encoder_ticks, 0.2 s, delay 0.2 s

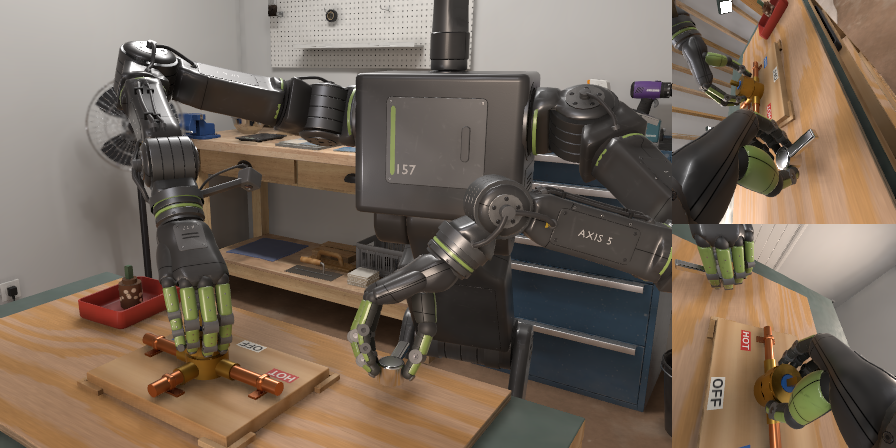R joints 113 48 -127 103 102 -32 -1, 510 -166 78, 0 0 -100, 66 75 0, 48, tips 15 16 124, 22 78 125, 4 80 126, -12 72 122, -28 88 110. L joints 56 38 -60 115 64 -66 -24, 454 51 51, 33 3 -94, -10 100 0, 25, tips 16 -28 124, 22 -69 125, 4 -67 126, -12 -63 122, -28 -65 109. Torso joints 422. Base. Camera 1094 258 405, -89 -39 -26, -40 92 -1
3337,2594,607,3221,3208,1690,2032,48,15,16,124,22,78,125,4,80,126,-12,72,122,-28,88,110,2685,2483,1366,3356,2780,1298,1771,25,16,-28,124,22,-69,125,4,-67,126,-12,-63,122,-28,-65,109,422,0,0,2048

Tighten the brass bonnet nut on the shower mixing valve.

3294,2597,677,3312,2803,1551,2645,34,18,46,117,21,61,122,4,68,123,-12,68,121,-28,89,110,2683,2484,1366,3357,2778,1300,1771,10,19,-46,118,20,-55,121,5,-63,124,-12,-63,122,-28,-65,109,424,0,0,2048
